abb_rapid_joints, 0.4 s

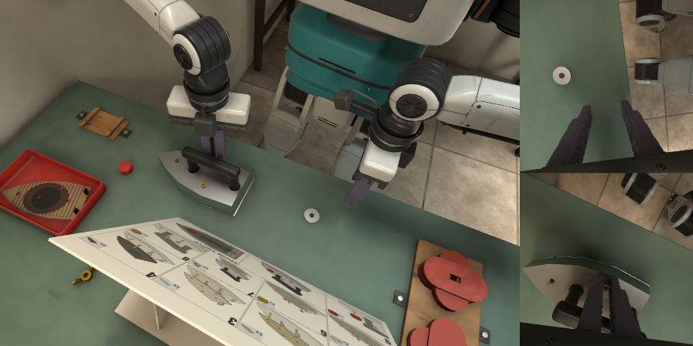R joints 97 36 -104 115 -90 77 -125, 402 -122 53, 4 2 -100, -39 92 0, 10. L joints 98 44 -104 133 -92 80 6, 310 148 54, 0 0 -100, -99 -13 0, 46. Torso joints 316. Base. Camera 666 118 580, -46 -24 -86, -52 85 4
T_ROB_R: MoveAbsJ [97.5,36.4,-104.1,114.8,-90.3,77.3,-125.4], vmax, fine, tool0;
T_ROB_R: g_MoveTo 9.5;
T_ROB_L: MoveAbsJ [97.8,43.8,-104.5,133.4,-92.1,79.7,6.3], vmax, fine, tool0;
T_ROB_L: g_MoveTo 45.6;
Set_torso [315.7];
Set_base [0.0,0.0,0.0];

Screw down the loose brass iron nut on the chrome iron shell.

T_ROB_R: MoveAbsJ [97.8,34.2,-104.4,114.0,-90.5,78.5,-82.8], vmax, fine, tool0;
T_ROB_R: g_MoveTo 24.5;
T_ROB_L: MoveAbsJ [97.8,43.7,-104.5,133.4,-92.1,79.7,6.3], vmax, fine, tool0;
